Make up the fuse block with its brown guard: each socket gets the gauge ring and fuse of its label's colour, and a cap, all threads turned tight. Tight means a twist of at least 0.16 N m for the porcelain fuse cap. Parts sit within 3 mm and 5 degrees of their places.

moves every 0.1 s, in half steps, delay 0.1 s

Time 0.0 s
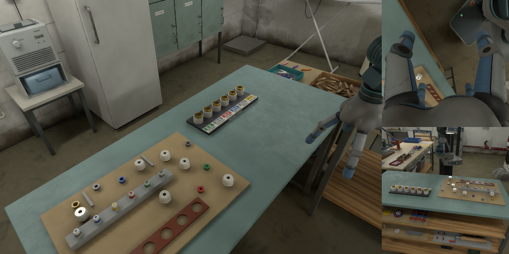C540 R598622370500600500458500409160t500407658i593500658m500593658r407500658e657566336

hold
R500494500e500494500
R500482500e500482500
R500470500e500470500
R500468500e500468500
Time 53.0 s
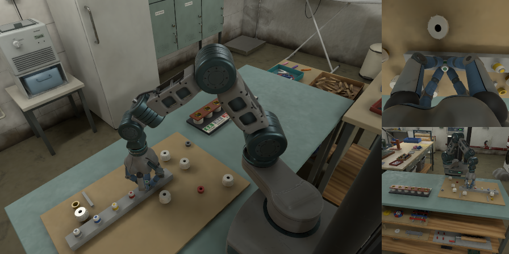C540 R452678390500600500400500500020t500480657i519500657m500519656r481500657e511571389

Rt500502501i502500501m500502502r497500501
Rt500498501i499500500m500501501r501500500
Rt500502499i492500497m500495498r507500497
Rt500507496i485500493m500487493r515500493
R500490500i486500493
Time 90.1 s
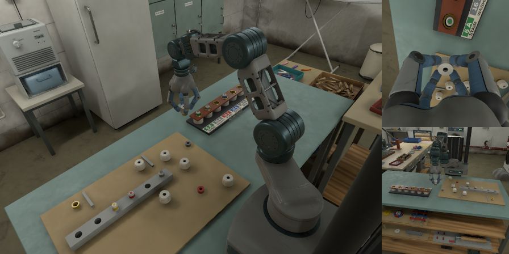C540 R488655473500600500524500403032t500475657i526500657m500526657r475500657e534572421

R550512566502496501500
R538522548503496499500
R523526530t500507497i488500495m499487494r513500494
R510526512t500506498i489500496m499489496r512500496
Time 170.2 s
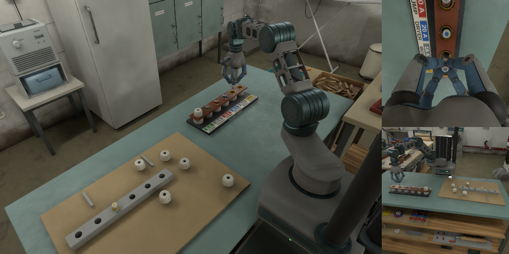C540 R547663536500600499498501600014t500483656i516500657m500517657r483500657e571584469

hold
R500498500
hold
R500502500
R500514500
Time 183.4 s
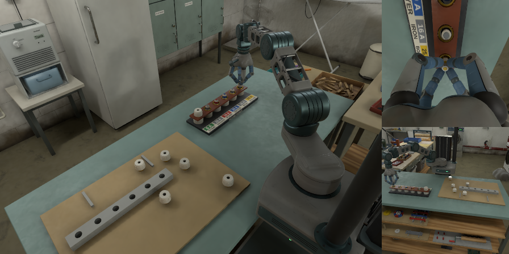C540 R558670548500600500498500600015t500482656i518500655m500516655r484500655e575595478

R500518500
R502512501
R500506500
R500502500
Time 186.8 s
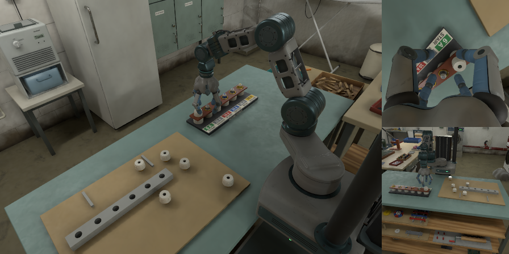C540 R510666485500600500429500571071t500455657i545500658m500546657r455500657e559569442

R418500393498460499500
R418500395498460499500
R418500395500460500500
R418500393500462500500
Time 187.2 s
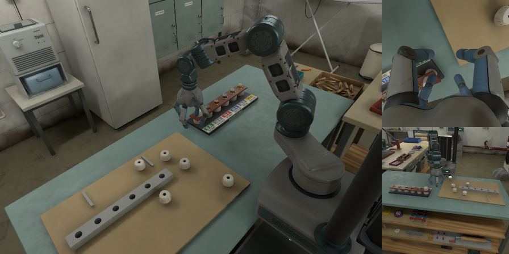C540 R490666460500600500410500544071t500455657i545500658m500546657r455500657e550569434

R421500396500462500500
R427502404499464502500
R434504414499468502500
R447512429498474499500
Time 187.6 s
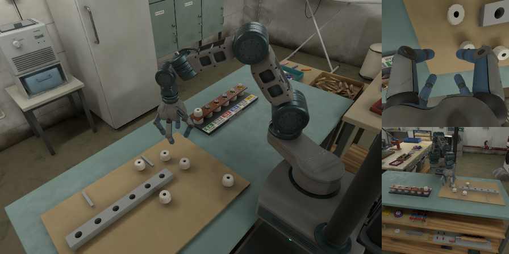C540 R476666441501600501402501521071t500455657i545500658m500546657r455500657e538571425

R461520449500480500500
R477526470499486502500e479518492
R490526488
R498520499
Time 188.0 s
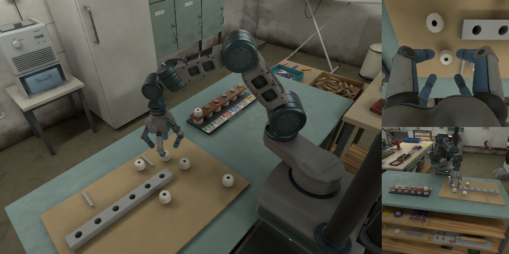C540 R465669428501600500400501503071t500455657i545500658m500546657r455500657e530574420

hold
hold
hold
hold
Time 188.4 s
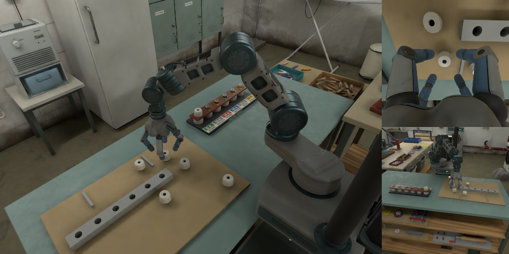C540 R465672427500600500400500502071t500455657i545500658m500546657r455500657e529575421

R502518501t500506500i494500500m500495500r505500500
R504536501t500512500i488500500m500489500r511500500
R502542501t500512500i488500500m500489500r511500500
R500532500t500505500i495500500m500491500r506500500
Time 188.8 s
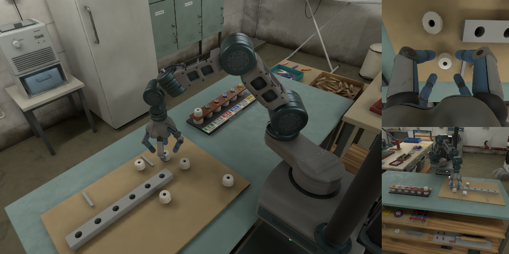C540 R465674427500600500400500502066t500458658i543500658m500543657r457500657e528576421

R500520500t500503500i496500500m500496500r504500500
R500512500i497500500m500499500
Rt500506498i492500497m500495498r507500498
Rt500502499i497500499m500498499r502500499
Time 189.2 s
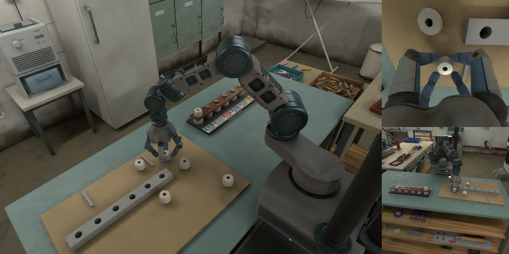C540 R465681427500600500400500502047t500467658i533500658m500533657r466500657e527578421

Rt500499500i501500500m500499500r500500501
Rm500501501
Rr499500501
Rt500504501i497500501m500497501r505500500
hold
Rt500505500i496500500m500496500r505500500
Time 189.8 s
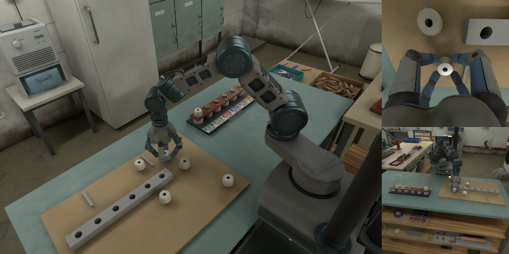C540 R465681427500600500400500502044t500469657i531500657m500532657r468500658e527578421

Rt500506500i495500500m500495500r505500500
Rt500501500i495500500m500495500r500500499
Rt500501500i499500500m500499500r501500500
Rt500505497i494500497m500494497r508500497
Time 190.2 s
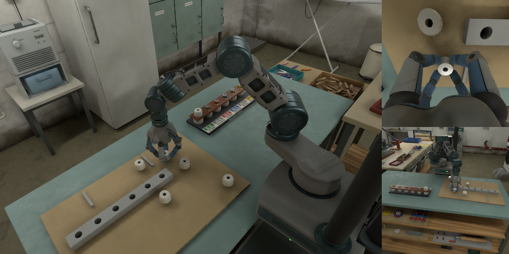C540 R465681427500600500400500502035t500473658i527500658m500528658r472500658e527578421

Rt500509496i490500495m500490495r513500495
R499490502i489500495
R500470500m500490496
R500444500
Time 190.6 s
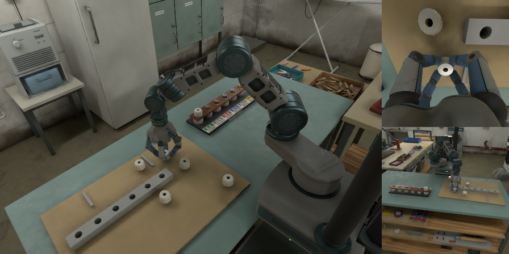C540 R465680427500600500400500502034t500474657i526500657m500527657r473500657e527578421

R500416500
R512402515500496500500
R531404542500492500500t500508497i489500495m500489495r513500495
R554428572501484498500t500509496i487500494m500487494r514500494
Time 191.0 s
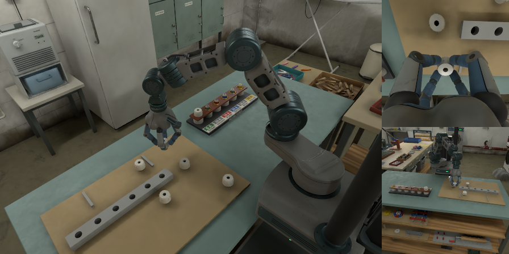C540 R467662429499600500400499500033t500474657i526500657m500527657r473500657e533573421

R571460595501472498500t500510496i486500494m500485494r516500494
R581488605499462497500m500486494r516500493
R583498610500458500500
R583500610500460500500
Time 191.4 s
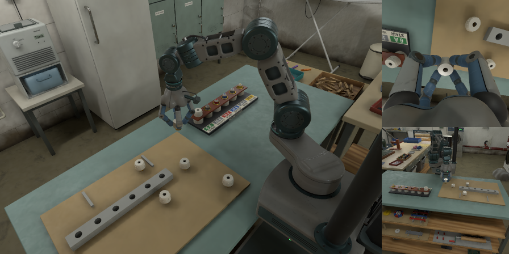C540 R482655449500600500402500479033t500475657i526500657m500527657r474500657e546568427

R584498608500460500500
R584500608501460498500
R584500608501460498500e549508542
R584500608501460498500
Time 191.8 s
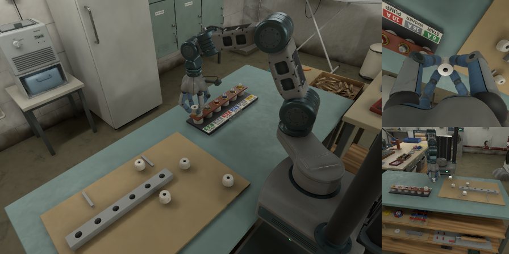C540 R497655468500600500411500455033t500475657i526500657m500527657r474500657e557567436

R583500610500460500500
R583500610500460500500
R582500607502460501500
R584500608502460501500
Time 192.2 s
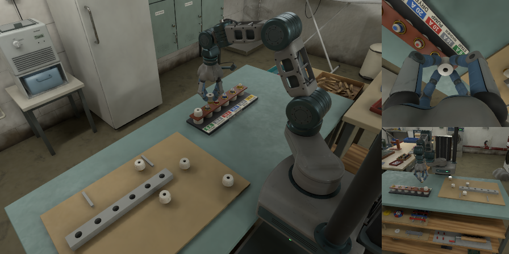C540 R517655494500600499430499428033t500475657i526500657m500527657r474500657e566570445

R584498608502458501500
R584498608502458501500
R584500608503460499500
R582500607503460499500
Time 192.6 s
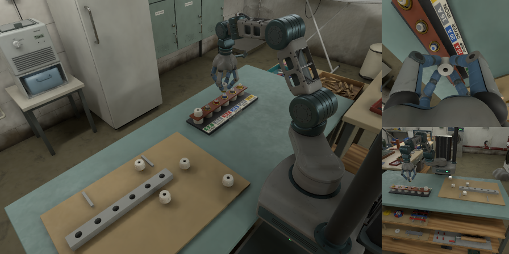C540 R532655514500600499451499413033t500475657i526500657m500527657r474500657e572574456

R578500606500462500500
R574502598500464500500
R566506586502468501500
R553512571503472499500
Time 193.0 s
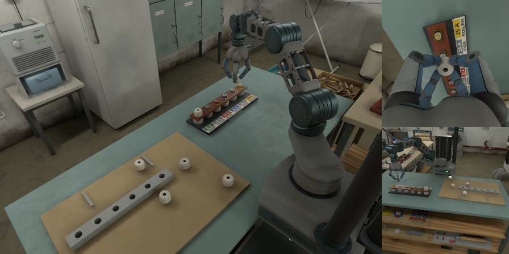C540 R551655538500600499480499402033t500475657i526500657m500527657r474500657e576585469

R538520553503478499500
R522528534502486501500
R510526514502494501500
R501518503t500508497i488500495m499488495r513500494
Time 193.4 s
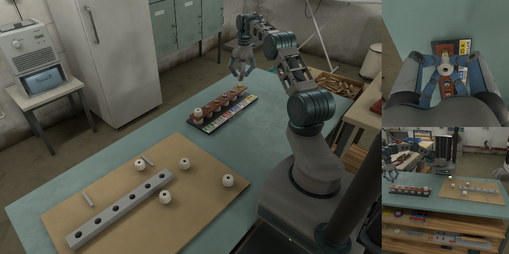C540 R558659547500600499493499400033t500475657i526500657m500527657r474500657e578595478

R498508499t500507497i491500496m499490496r511500495
Rm499490496
Rm499490496
Rt500507498m499490496r511500496
R498502499
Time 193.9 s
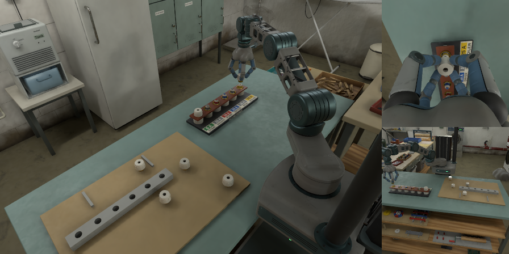C540 R558661547500600500494500400033t500474657i526500657m500527657r474500657e578595478

R498516499500502500500
R498530499500504500500
R500536500
R500534500
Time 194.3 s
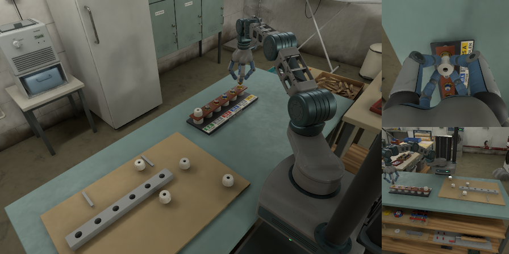C540 R558664547500600500492500400033t500474658i526500657m500527657r473500657e578596478

R501528498
R500520500
R500514500t500507497m499490496
R500508500500504500500m499490496
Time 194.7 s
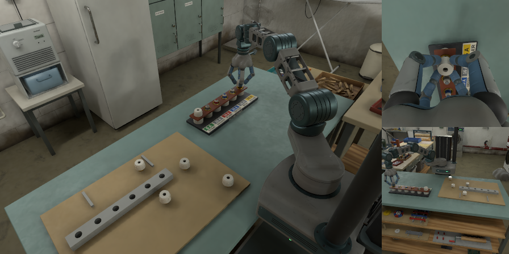C540 R558670547500600500492500400033t500474658i526500657m500527657r473500657e578597478

R500504500500520500500m499490496e504506501
R500504500500542500500t500508497i489500496m499489496r513500495
R500504500500574500500t500509496i487500495m499487495r514500494
R499504497500602500500t500510496i486500494m499486494r516500493
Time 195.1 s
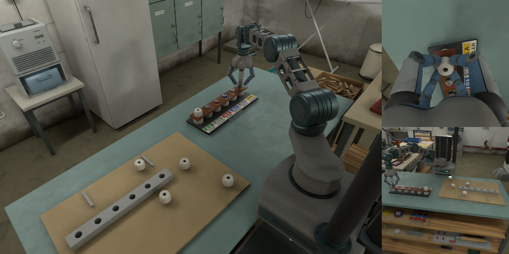C540 R558671547500600500482500402033t500474657i526500657m500527657r474500657e578598479

R499504497500614500500m499486494
R498504499498616499500m499486494
R498504499498618499500m499486494
R498504499500618500500m499486494
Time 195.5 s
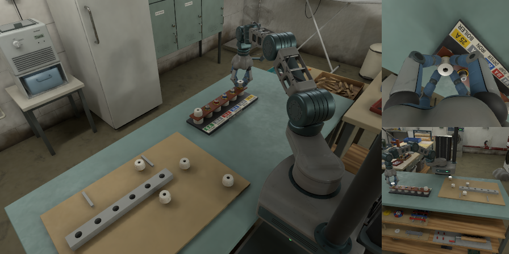C540 R558672547500600500416500445033t500475657i526500657m500526657r474500657e577596478

R499504497500618500500m499486494
R498504499500616500500m499486494
R498504499498616499500m499486494
R498502499500616500500m499486494
